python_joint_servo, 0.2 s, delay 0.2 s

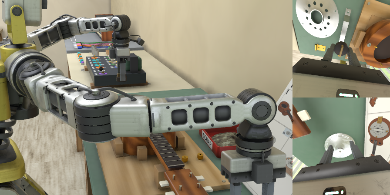R joints 109 88 -105 61 -98 93 -99, 321 -690 62, -4 -12 -99, 95 -31 0, 52. L joints 104 35 -89 99 -78 96 -131, 439 125 131, 0 0 -100, -27 -96 0, 41. Torso joints 347. Base. Camera -146 -1092 485, 47 82 -31, 87 -50 0
right.servo_j([1.905, 1.529, -1.829, 1.066, -1.718, 1.626, -1.724])
right.gripper.move(0.052)
left.servo_j([1.807, 0.604, -1.561, 1.720, -1.355, 1.683, -2.285])
left.gripper.move(0.041)
torso.move(0.347)
base.move(0.000, 0.000, 0.000)

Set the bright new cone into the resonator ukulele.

right.servo_j([1.841, 1.495, -1.838, 0.809, -1.690, 1.558, -1.775])
left.gripper.move(0.031)
